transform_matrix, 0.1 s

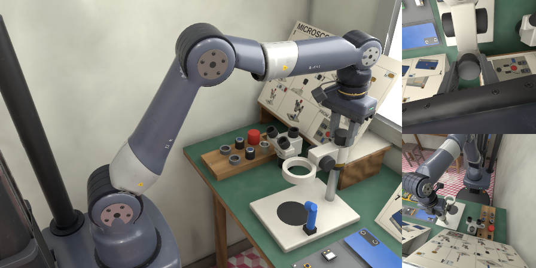R 606 -109 233, 0 0 -100, -13 99 0, 36. Base. Camera -2 -611 766, 34 75 -57, 89 -45 -6
matrix: -0.991 -0.131 0.000 0.606 -0.131 0.991 -0.001 -0.109 0.000 -0.001 -1.000 0.233; gripper: 0.036
base: 0.000 0.000 0.000

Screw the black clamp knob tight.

matrix: -1.000 -0.003 -0.001 0.607 -0.003 1.000 -0.001 -0.108 0.001 -0.001 -1.000 0.232; gripper: 0.000
